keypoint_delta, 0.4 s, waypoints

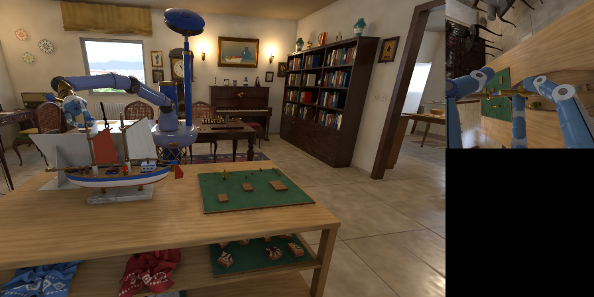R -550 167 823, 64 56 -52, -41 83 39, 33, tips 0 -45 146, 13 6 147, -13 6 147. Base. Camera 507, 1 31 95, 100 -2 0

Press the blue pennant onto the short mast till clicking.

R504499501494513505506489494t500500500i492500497m509500497 B500500500
